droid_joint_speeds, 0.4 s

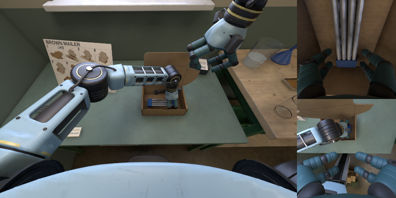R joints 134 54 -107 113 -56 92 -30, 395 -176 342, 0 14 -99, -5 -99 -14, 33, tips 19 -25 109, 19 25 109, -19 25 109, -19 -25 110. L joints 82 -8 -106 62 -86 63 70, 453 -139 33, -1 -18 -98, 100 0 -1, 70, tips 18 43 130, 19 -43 131, -19 -44 131, -19 43 131. Torso joints 694. Base. Head 0 57. Camera 123 -2 580, 54 0 -84, 0 -100 0

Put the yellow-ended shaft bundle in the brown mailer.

[0.00, 0.00, 0.00, 0.00, 0.00, 0.00, 0.00, 0.70, 0.000, 0.000, 0.000, 0.000, 0.000, 0.000, 0.000, 0.000, 0.000, 0.000, 0.000, 0.000, 0.18, -0.03, 0.08, 0.05, 0.07, 0.22, 0.06, 0.39, 0.000, -0.003, 0.001, 0.000, 0.002, 0.000, 0.000, 0.002, 0.000, 0.000, 0.000, 0.000, 0.000, 0.000, 0.000, 0.000, 0.00, 0.00]
